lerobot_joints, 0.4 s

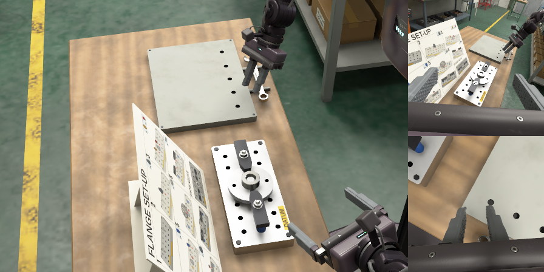R joints 84 109 -124 131 -28 -18 -105, 329 -347 83, 43 16 -89, 34 -94 0, 29. L joints 44 74 -37 89 -66 58 -140, 490 271 340, 11 -95 -28, -98 -15 13, 110. Torso joints 844. Base. Camera 901 826 1208, -24 -66 -71, -93 38 -4
{"right_j1.pos": 83.7, "right_j2.pos": 108.5, "right_j3.pos": -123.8, "right_j4.pos": 130.6, "right_j5.pos": -27.8, "right_j6.pos": -17.8, "right_j7.pos": -105.4, "right_grip.pos": 26, "left_j1.pos": 44.2, "left_j2.pos": 74.5, "left_j3.pos": -37.4, "left_j4.pos": 89.0, "left_j5.pos": -66.3, "left_j6.pos": 57.9, "left_j7.pos": -140.4, "left_grip.pos": 100, "t1.pos": 843.7, "forward.pos": 0.0, "left.pos": 0.0, "turn_left.pos": 0.0}

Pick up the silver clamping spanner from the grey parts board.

{"right_j1.pos": 78.5, "right_j2.pos": 112.0, "right_j3.pos": -120.2, "right_j4.pos": 117.1, "right_j5.pos": -28.3, "right_j6.pos": 14.1, "right_j7.pos": -139.4, "right_grip.pos": 26, "left_j1.pos": 44.3, "left_j2.pos": 74.4, "left_j3.pos": -37.5, "left_j4.pos": 89.0, "left_j5.pos": -66.4, "left_j6.pos": 57.9, "left_j7.pos": -140.4, "left_grip.pos": 100, "t1.pos": 843.7, "forward.pos": 0.0, "left.pos": 0.0, "turn_left.pos": 0.0}
